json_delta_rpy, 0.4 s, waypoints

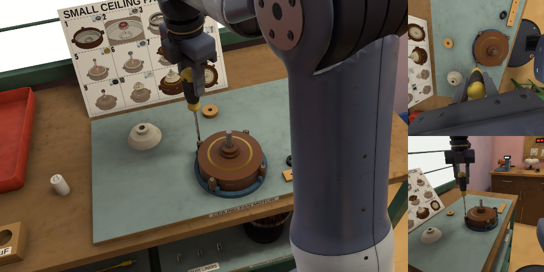R 511 -48 242, 1 0 -100, -99 -11 -1, 33. Base. Camera 22 190 674, 61 -31 -73, -53 -84 -8

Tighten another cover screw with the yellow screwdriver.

{"arm": {"position": {"x": 1.6, "y": 1.6, "z": 0.0}, "rotation": {"roll": -0.3, "pitch": 0.2, "yaw": 54.2}, "grip": 0.22}}
